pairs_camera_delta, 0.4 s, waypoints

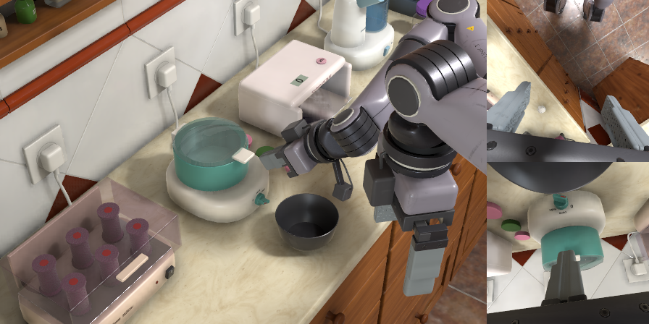R 46 -3 1331, -61 20 77, -58 54 -60, 0. L 167 88 797, 2 75 66, 15 65 -75, 94. Camera 1003, -2 -75 -66

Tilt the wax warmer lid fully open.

R: position x=-24 y=+17 z=+39 rotation rx=+0.3 ry=+0.6 rz=+0.7 | L: position x=+0 y=+0 z=+0
